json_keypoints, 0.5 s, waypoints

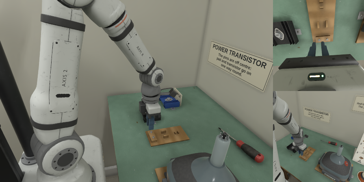R 379 153 820, 0 -1 -100, -3 -100 1, 18. Camera 189 -386 1285, 21 86 -47, 97 -24 -1
{"arm": {"points": [379.2, 154.2, 940.1, 380.1, 172.4, 819.9, 378.9, 134.4, 820.2]}}

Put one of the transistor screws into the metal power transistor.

{"arm": {"points": [378.9, 153.0, 931.9, 379.7, 169.1, 811.7, 378.4, 134.1, 812.1]}}
